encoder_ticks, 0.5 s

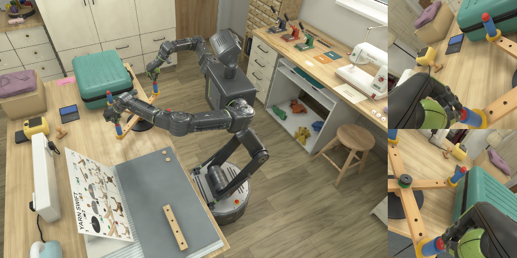R joints 119 100 -99 135 77 -77 38, 349 -374 180, 1 0 -100, 100 -4 1, 0, tips 15 42 124, 24 50 126, 6 49 124, -10 41 61, -22 40 55. L joints 101 6 -97 57 97 -53 8, 619 -64 180, 1 -1 -100, -72 69 -2, 0, tips 16 -42 124, 24 -54 126, 6 -46 123, -10 -41 61, -21 -40 55. Torso joints 454. Base. Camera 533 998 1150, -21 -66 -72, -95 31 0
3399,3187,920,3580,2927,1169,2479,0,15,42,124,24,50,126,6,49,124,-10,41,61,-22,40,55,3196,2120,943,2698,3155,1442,2142,0,16,-42,124,24,-54,126,6,-46,123,-10,-41,61,-21,-40,55,454,0,0,2048

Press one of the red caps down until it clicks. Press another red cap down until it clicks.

3378,3181,893,3571,2906,1195,2481,0,15,48,122,22,46,123,6,47,123,-10,41,61,-21,40,55,3158,2107,934,2672,3148,1456,2124,0,15,-49,122,23,-51,124,6,-45,123,-10,-41,62,-21,-40,55,453,0,0,2048
